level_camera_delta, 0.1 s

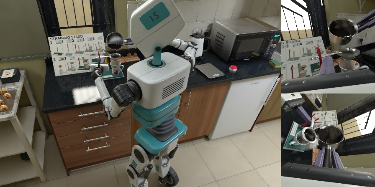R -89 670 1507, -76 42 50, -3 -79 61, 26. L -266 779 1438, 5 0 100, 100 0 -5, 0. Base. Camera 1850, 2 62 79, 100 -3 0

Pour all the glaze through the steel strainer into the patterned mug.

R500497500501499502475 L500499500500500500501 B500500500
